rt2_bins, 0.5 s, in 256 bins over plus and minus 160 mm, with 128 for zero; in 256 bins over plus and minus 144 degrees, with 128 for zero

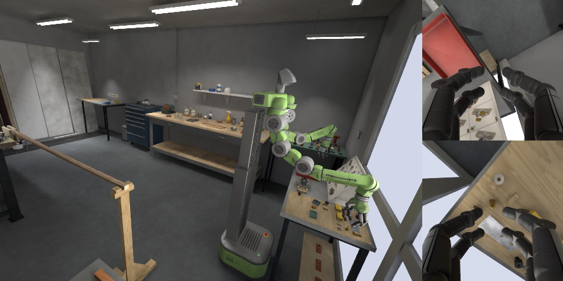R 607 -261 60, 0 0 -100, -70 71 0, 28, tips 19 -22 147, 18 22 146, -18 22 147, -18 -22 147. L 441 476 176, 0 0 -100, 54 84 0, 26, tips 18 21 146, 18 -21 147, -18 -21 147, -18 21 147. Base. Camera 278 -1432 766, -44 84 -32, 87 49 8

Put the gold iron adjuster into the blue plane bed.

0 129 128 128 128 128 128 202 128 130 128 128 126 128 128 126 128 128 130 128 128 128 128 128 128 128 203 128 128 128 128 128 128 128 128 128 128 128 128 128 128 128
